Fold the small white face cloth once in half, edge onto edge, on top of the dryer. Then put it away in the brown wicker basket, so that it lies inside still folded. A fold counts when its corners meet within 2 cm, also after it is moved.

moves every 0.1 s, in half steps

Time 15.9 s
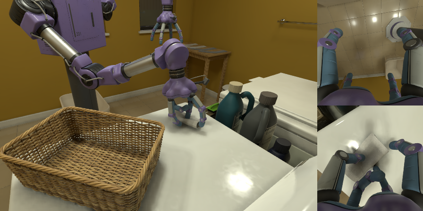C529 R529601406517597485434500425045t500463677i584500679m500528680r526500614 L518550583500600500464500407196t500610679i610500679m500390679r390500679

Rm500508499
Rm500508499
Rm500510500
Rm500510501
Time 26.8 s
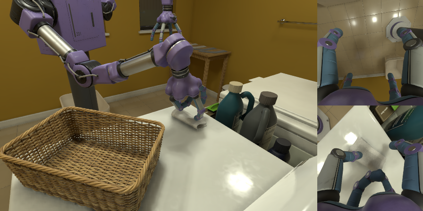C529 R534593407525595518558500418070t500455679i584500679m500545679r526500614 L518550583500600500464500407196t500610679i610500679m500390679r390500679

R528514539500474500500
R525518534500478500500
R507524514
R500524500
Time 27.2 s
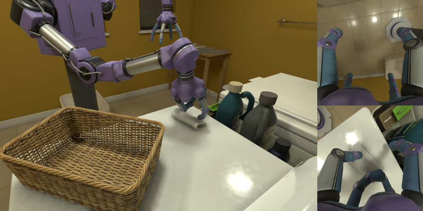C529 R538598412522595521568500427070t500455679i584500679m500545679r526500614 L518550583500600500464500407196t500610679i610500679m500390679r390500679

R500522500500504500500
R503512497500512500500
R505508495500520500500
R506504493500522498500
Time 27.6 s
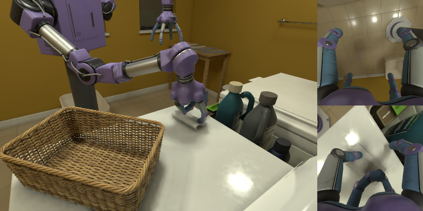C529 R539600412524595519561501421070t500455679i584500679m500545679r526500614 L518550583500600500464500407196t500610679i610500679m500390679r390500679

R503504495500520498500
R501506496
R502510498498504500500
hold
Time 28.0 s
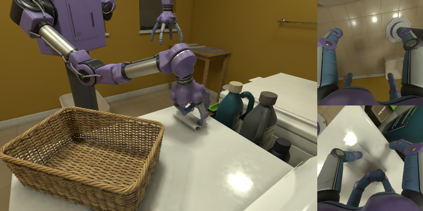C529 R539601411526595517555500416069t500456679i584500679m500544678r526500614 L518550583500600500464500407196t500610679i610500679m500390679r390500679

hold
hold
Rt500512500m500492501
Rt500511503
Rt500512502m500492501
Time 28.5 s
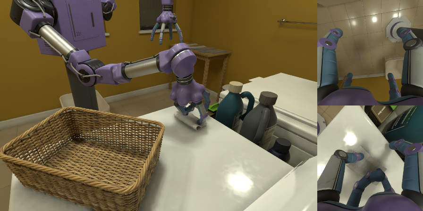C529 R540601411526595517555500416056t500464679i584500679m501539679r526500614 L518550583500600500464500407196t500610679i610500679m500390679r390500679

Rt500514499m499492501
R498508500m499492501
Rt500507499m499491500
Rm499490499
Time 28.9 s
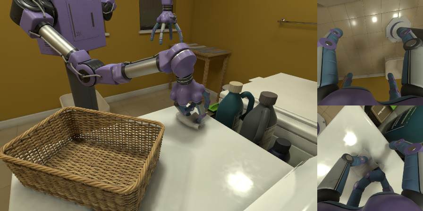C529 R539601411527595517555499416033t500478679i584500679m501530680r526500614 L518550583500600500464500407196t500610679i610500679m500390679r390500679

Rm499492499
hold
hold
hold
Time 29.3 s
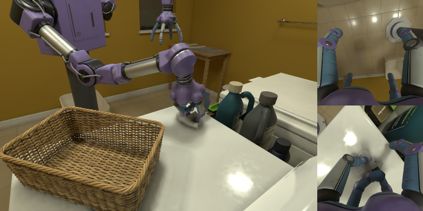C529 R539601411526595517555499416025t500478679i584500679m501523679r526500614 L518550583500600500464500407196t500610679i610500679m500390679r390500679

Rt500510500m499492500
Rt500513499
Rt500514497m499492499
Rm499490497
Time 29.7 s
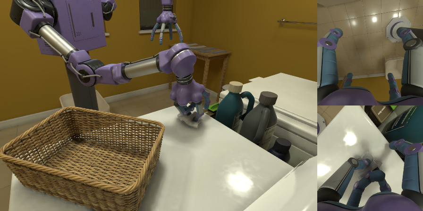C529 R539601411526595517555499416009t500489679i584500679m501517680r526500614 L518550583500600500464500407196t500610679i610500679m500390679r390500679

Rm499489496
Rm499488496
hold
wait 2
R500496502
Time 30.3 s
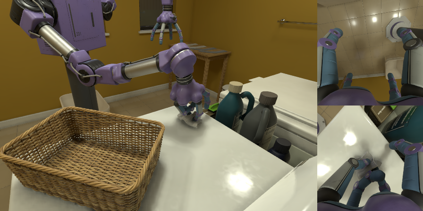C529 R539601411527595516555499416006t500489679i584500679m501514680r526500614 L518550583500600500464500407196t500610679i610500679m500390679r390500679

R498482502
R498460498
R496442491
R484434472
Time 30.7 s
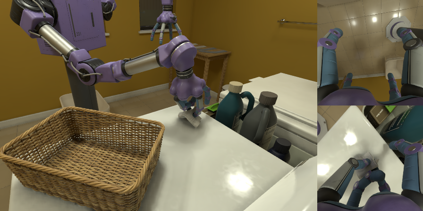C529 R539593410527595516555499416006t500489679i584500679m501514680r526500614 L518550583500600500464500407196t500610679i610500679m500390679r390500679

R469436452500500498500
R459434436501502496500
R456434431501502496500
R454432431499500496500
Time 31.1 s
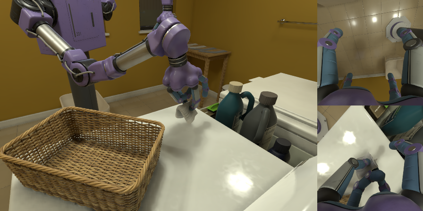C529 R531580398529594516554498416006t500489679i584500679m501514680r526500614 L518550583500600500464500407196t500610679i610500679m500390679r390500679

R454432431499500496500
R451432432499502494500
R451432432499502494500
R447436431499502496500
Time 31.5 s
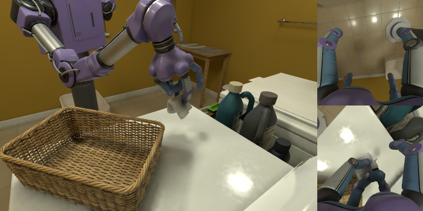C529 R521565384534593515553494415006t500489679i584500679m501514680r526500614 L518550583500600500464500407196t500610679i610500679m500390679r390500679

R443440430498502498500
R438450429498504498500
R434458428
R428474427500504500500
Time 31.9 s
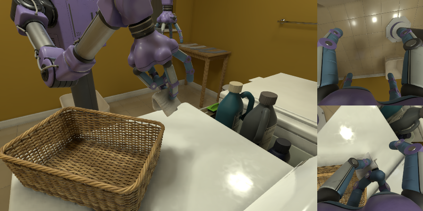C529 R509554369536592513551492414006t500489679i584500679m501514680r526500614 L518550583500600500464500407196t500610679i610500679m500390679r390500679

R424486426502504502500
R419502429503504505500
R419514431503504507500
R420524434502504509500
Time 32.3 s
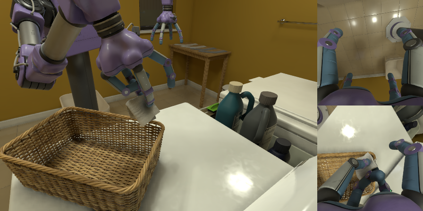C529 R492554354534593513549494413006t500489679i584500679m501514680r526500614 L518550583500600500464500407196t500610679i610500679m500390679r390500679

R421528438502502509500
R426530445502502509500
R434526453502504509500
R454518466503502507500
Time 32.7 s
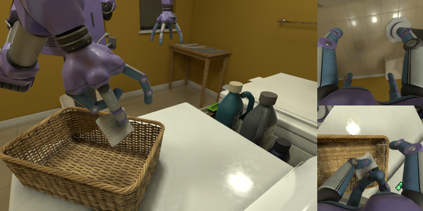C529 R477559343529595514547499412006t500489679i584500679m501514680r526500614 L518550583500600500464500407196t500610679i610500679m500390679r390500679

R472512480501502504500
R488506491
R497502497
hold
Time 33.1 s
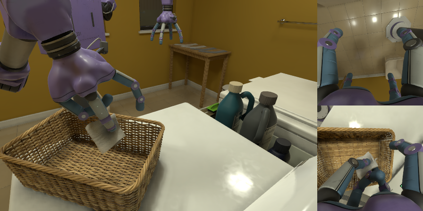C529 R473561340528595514546500411006t500489679i584500679m501514680r526500614 L518550583500600500464500407196t500610679i610500679m500390679r390500679

R500500500
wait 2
R500510500
R500524500
R500548500
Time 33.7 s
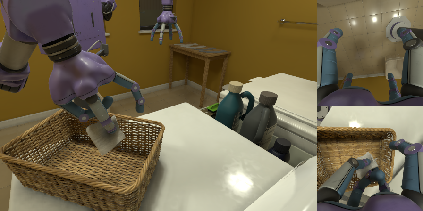C529 R473562340527595514546500411006t500489679i584500679m501514680r526500614 L518550583500600500464500407196t500610679i610500679m500390679r390500679

R500566500
R500580500
R500584500
R500582500
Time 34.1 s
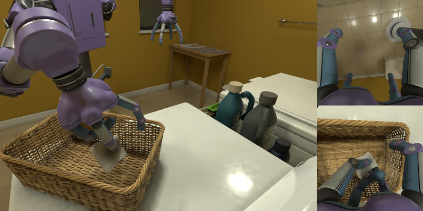C529 R473576340527595514546500411006t500489679i584500679m501514680r526500614 L518550583500600500464500407196t500610679i610500679m500390679r390500679

R500574500
R500564500
R500554500
R498540500
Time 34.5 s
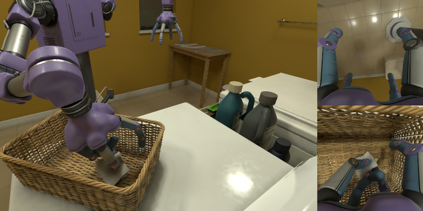C529 R473591340527595514546500411006t500489679i584500679m501514680r526500614 L518550583500600500464500407196t500610679i610500679m500390679r390500679

R498530500
R500522500
R500518500
R500510500
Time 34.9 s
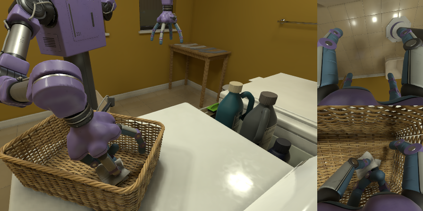C529 R473598340527595514546500411006t500489679i584500679m501514680r526500614 L518550583500600500464500407196t500610679i610500679m500390679r390500679

hold
hold
Rt500493499m499508501
Rt500489500
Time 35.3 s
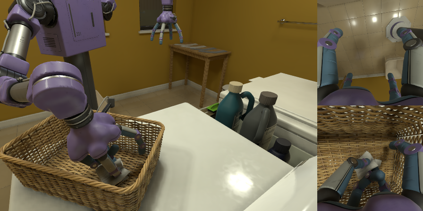C529 R473598340527595514546500411011t500485679i584500679m501516680r526500614 L518550583500600500464500407196t500610679i610500679m500390679r390500679

Rt500489499m499508501
Rt500489498m499508500
Rt500488499m499508500
Rt500484501m500508500
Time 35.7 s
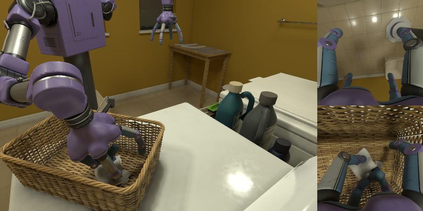C529 R473598340527595514546500411036t500470677i584500679m500525680r526500614 L518550583500600500464500407196t500610679i610500679m500390679r390500679

Rt500483502m500508500
Rm500508499
Rm500508499
Rm500508499
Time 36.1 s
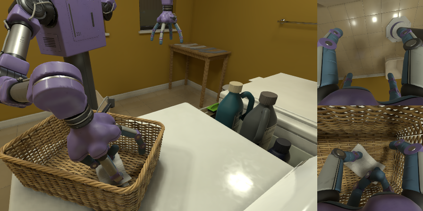C529 R473598340527595514546500411057t500456679i584500679m500532679r526500614 L518550583500600500464500407196t500610679i610500679m500390679r390500679

Rm500510500
Rm500510500
hold
hold
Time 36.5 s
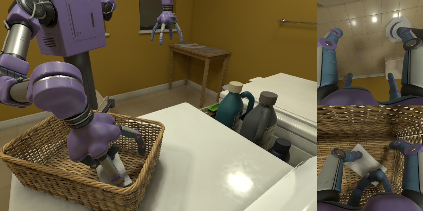C529 R473598340527595514546500411068t500455679i584500679m500543678r526500614 L518550583500600500464500407196t500610679i610500679m500390679r390500679

hold
hold
R500494500
R500486500
R500478500
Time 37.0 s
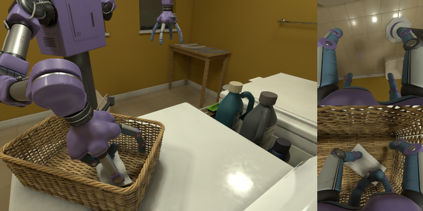C529 R473596340527595514546500411069t500455679i584500679m500544678r526500614 L518550583500600500464500407196t500610679i610500679m500390679r390500679

R500474500
R500466500
R500460500
R500462500
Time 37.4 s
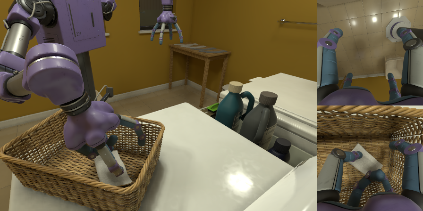C529 R473590340527595514546500411069t500455679i584500679m500544678r526500614 L518550583500600500464500407196t500610679i610500679m500390679r390500679

R500472500
R500486500
hold
hold
hold
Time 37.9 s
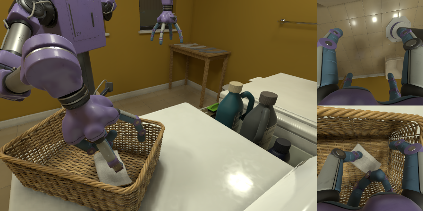C529 R473586340527595514546500411069t500455679i584500679m500544678r526500614 L518550583500600500464500407196t500610679i610500679m500390679r390500679

R498488502
R495472505
R489446512
R486426517502498500500
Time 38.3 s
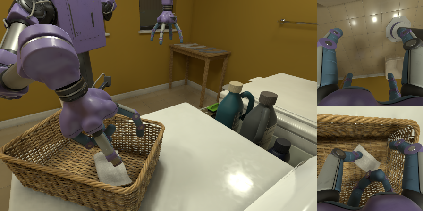C529 R472581341527595514546500411070t500455679i584500679m500544678r526500614 L518550583500600500464500407196t500610679i610500679m500390679r390500679

R481410520
R478406524502500502500
R478406524
R481416520500500500500
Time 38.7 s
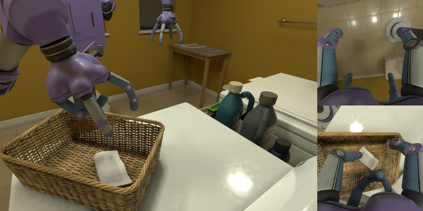C529 R467562346527595514546500411070t500455679i584500679m500544678r526500614 L518550583500600500464500407196t500610679i610500679m500390679r390500679

R486438515
R492462510
R497482505
hold
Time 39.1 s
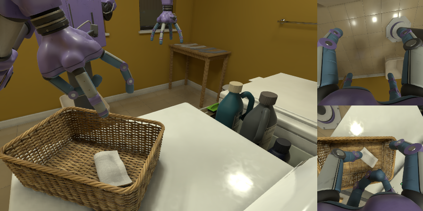C529 R465552348527595514546500411070t500455679i584500679m500544678r526500614 L518550583500600500464500407196t500610679i610500679m500390679r390500679

hold
hold
hold
hold
